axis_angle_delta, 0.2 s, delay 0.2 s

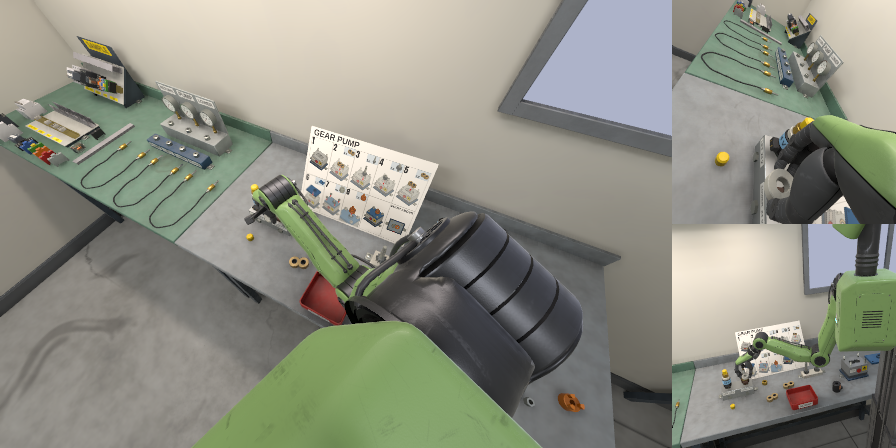R 555 -191 1029, 0 0 -100, 99 -12 0, 30, tips 15 24 124, 24 69 125, 6 70 125, -10 42 57. Head -43 58. Camera 101 -47 1658, 39 -36 -84, -68 -73 0

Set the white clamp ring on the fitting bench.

position: -1.8 3.9 -9.0; rotation: 0.00 0.00 1.00 6.9; gripper: 1.5; thumb: 0.1 1.7 -0.4; index: -0.1 -0.9 -0.2; middle: 0.0 -1.0 -0.3; ring: 0.0 0.1 -0.1
head: 0.1 0.0
